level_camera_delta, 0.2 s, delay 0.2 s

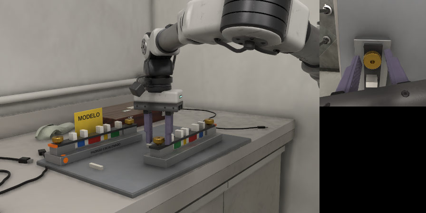R -7 238 888, -1 100 0, -94 -1 35, 39. Camera 317, 0 18 98, 100 2 0

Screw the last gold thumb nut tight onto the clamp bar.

R500500500500478500461
